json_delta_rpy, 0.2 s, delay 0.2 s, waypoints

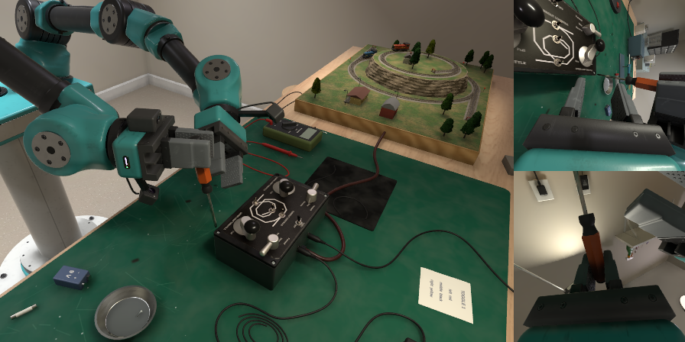R 948 -178 208, 91 42 1, -42 90 -9, 17. L 937 -115 121, 52 -72 -47, -20 -63 75, 44. Camera 1196 -489 465, -37 71 -60, 87 49 4

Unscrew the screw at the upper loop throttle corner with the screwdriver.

{"right": {"position": {"x": 3.8, "y": 0.2, "z": -7.3}, "rotation": {"roll": 0.0, "pitch": -0.1, "yaw": 0.1}, "grip": 0.00}, "left": {"position": {"x": -0.2, "y": -0.2, "z": -0.4}, "rotation": {"roll": 0.5, "pitch": -0.3, "yaw": -0.4}}}
